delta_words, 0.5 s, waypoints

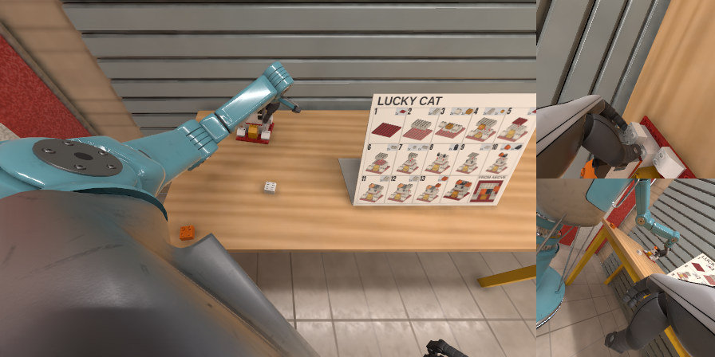R 330 503 -70, -10 99 14, -57 -17 81, 60, tips 15 10 125, 21 84 126, 4 85 125. L -4 438 638, -33 94 7, -22 0 -98, 16, tips 16 -25 124, 15 -67 125, 6 -45 63. Base. Head 45 52. Camera 504, 0 79 61, 100 0 0

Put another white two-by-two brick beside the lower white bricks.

R right 0t500500500i500500500m500500500 L up 3 open 6t500505500i500494500m500500501 B500500500
